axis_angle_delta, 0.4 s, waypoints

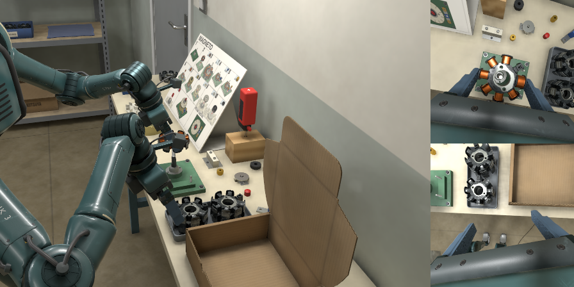R 417 -178 149, 36 10 -93, 26 -97 0, 110. L 508 122 132, 42 1 -91, 1 -100 0, 88. Base. Camera 263 -921 720, 29 82 -49, 95 -32 3

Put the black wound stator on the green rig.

right position: 0.0 0.0 0.0
left position: -0.1 0.1 -3.7; rotation: -0.18 -0.89 0.41 0.1; gripper: 7.7
